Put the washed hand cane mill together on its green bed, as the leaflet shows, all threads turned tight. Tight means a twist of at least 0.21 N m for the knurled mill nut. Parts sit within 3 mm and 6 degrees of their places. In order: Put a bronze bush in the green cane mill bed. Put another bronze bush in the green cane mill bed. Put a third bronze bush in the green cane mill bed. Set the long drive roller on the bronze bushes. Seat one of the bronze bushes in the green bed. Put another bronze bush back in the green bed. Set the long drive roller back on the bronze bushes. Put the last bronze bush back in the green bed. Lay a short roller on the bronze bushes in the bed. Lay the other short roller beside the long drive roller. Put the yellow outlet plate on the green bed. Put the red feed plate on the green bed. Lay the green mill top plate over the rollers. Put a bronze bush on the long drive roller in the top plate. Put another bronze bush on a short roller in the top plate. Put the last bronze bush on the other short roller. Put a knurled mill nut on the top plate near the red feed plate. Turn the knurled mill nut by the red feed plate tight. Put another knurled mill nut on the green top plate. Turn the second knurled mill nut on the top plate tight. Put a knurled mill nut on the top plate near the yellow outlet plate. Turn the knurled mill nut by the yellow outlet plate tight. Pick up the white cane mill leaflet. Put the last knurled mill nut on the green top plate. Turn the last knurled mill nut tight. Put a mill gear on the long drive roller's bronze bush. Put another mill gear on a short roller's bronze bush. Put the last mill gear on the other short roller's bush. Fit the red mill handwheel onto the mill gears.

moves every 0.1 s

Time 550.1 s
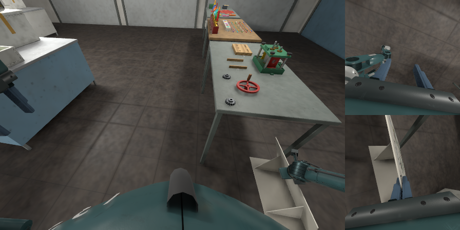C546 R652670313552582526586450487003e627566251 L408559300500600500503500600060e366536247 E503546

R506452500
R506452500
R507452500
R507453500
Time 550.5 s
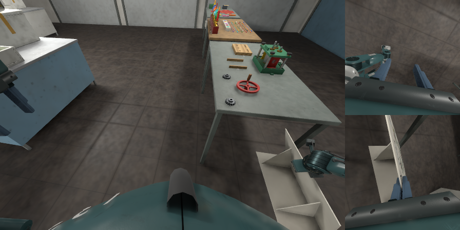C546 R654652312551582526586450487003e632554243 L408559300500600500503500600060e366536247 E503546

R506453500
R506453500
R506452500
R506453500
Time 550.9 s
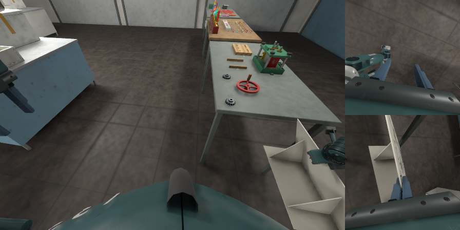C546 R657629312551582526586450487003e635544235 L408559300500600500503500600060e366536247 E503546

R507453500
R507452500
R506453500501501499500
R506453500
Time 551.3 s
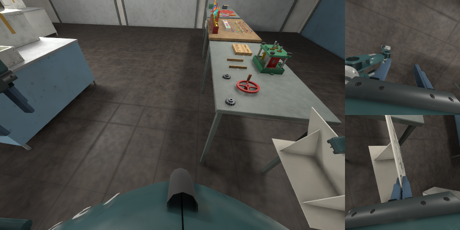C546 R659611312551582526586450486003e635538227 L408559300500600500503500600060e366536247 E503546

R506452500501500499500
R506452500
R506452500
R506453500
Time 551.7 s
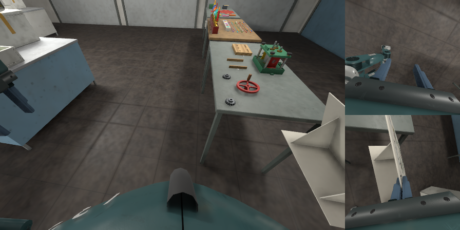C546 R662588311551582526586451486003e635534223 L408559300500600500503500600060e366536247 E503546

R507453500e501502496
R506455500
R505463500
R503476500
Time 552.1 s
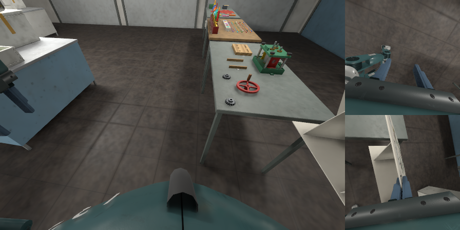C546 R664570311551582526586451485003e635535222 L408559300500600500503500600060e366536247 E503546

R502487500
hold
hold
hold
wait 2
